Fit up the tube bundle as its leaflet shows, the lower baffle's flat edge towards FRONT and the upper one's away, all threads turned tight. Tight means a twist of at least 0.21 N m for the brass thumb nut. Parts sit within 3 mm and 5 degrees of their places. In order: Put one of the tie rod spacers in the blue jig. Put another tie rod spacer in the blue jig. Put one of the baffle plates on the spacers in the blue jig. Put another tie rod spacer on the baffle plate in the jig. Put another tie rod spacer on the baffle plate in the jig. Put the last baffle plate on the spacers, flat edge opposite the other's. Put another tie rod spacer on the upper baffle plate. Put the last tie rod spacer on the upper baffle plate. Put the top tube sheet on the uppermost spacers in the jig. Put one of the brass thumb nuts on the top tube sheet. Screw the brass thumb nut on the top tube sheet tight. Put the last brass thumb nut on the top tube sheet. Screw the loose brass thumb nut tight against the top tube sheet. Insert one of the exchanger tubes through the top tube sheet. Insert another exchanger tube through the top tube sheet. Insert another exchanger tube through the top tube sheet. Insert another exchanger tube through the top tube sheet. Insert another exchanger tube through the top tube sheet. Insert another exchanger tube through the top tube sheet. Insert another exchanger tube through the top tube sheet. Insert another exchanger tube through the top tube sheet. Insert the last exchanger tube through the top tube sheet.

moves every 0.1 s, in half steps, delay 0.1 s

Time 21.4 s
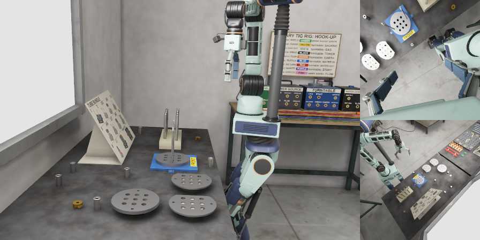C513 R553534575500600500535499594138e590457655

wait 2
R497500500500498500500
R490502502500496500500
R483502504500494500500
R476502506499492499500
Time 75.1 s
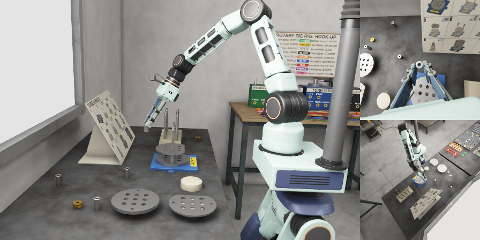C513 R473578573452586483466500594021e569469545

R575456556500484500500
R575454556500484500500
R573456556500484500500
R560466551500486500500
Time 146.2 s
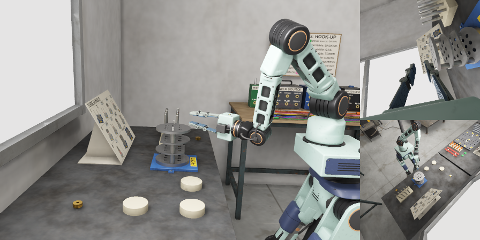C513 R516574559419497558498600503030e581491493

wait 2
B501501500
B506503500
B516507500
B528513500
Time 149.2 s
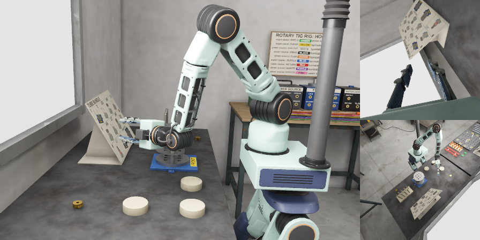C513 R450579523432514572498598478052e525484467

R482522468470520497500
R483522470470520497500
R481522470470522497500
R481522470472522497500
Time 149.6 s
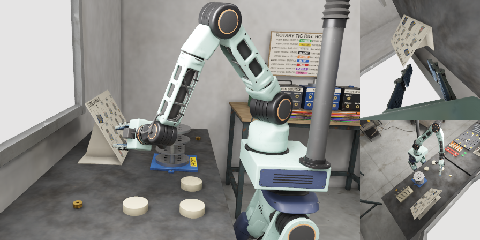C513 R446584517445533577494590457052e525483470

R483520470472520499500
R482522468470520499500
R483522470470520497500
R483522470470520497500
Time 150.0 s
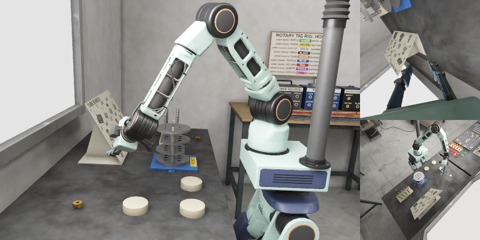C513 R442589510458550576486579440052e522483474

R482520468470522497500
R482520468472522497500
R481522470472520499500
R483522470470520499500
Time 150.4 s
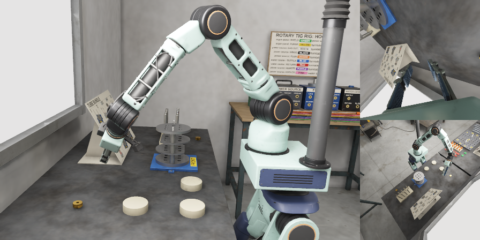C513 R438593503471566569477565428052e518485478

R482520468470520497500
R480520468470522497500
R480522468470522499500
R482522468472520499500
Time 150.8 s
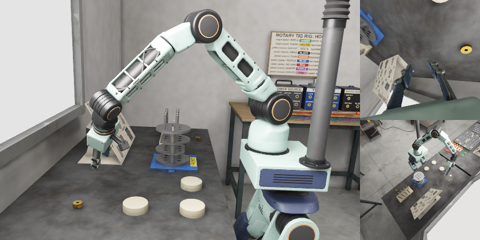C513 R434598496482581556464548420052e512489483

R482520468472520497500
R482520468470522497500
R481520470470522499500
R483520470470520499500
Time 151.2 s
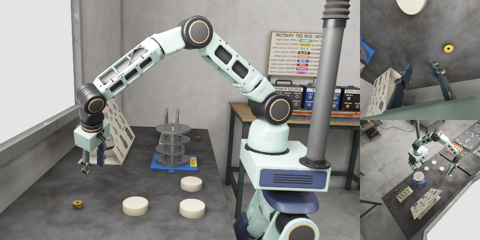C513 R430603489491591540452531418052e507493488

R482522466470520499500
R482522468472522497500
R482520468472522497500
R480520468470520499500
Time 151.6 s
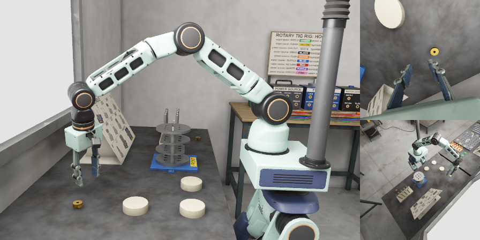C513 R426607482498598520439515422052e502498494

R483520470470520499500
R485518477478516498500
R490516483486510500500
R495514491
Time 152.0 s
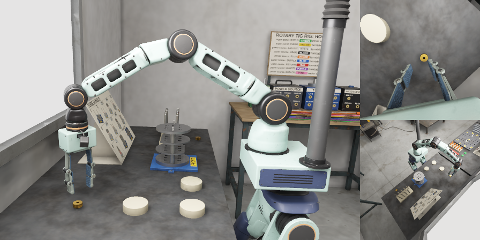C513 R423611477500600502429502430052e499503499

R500510498
R500506500498500500500
hold
hold
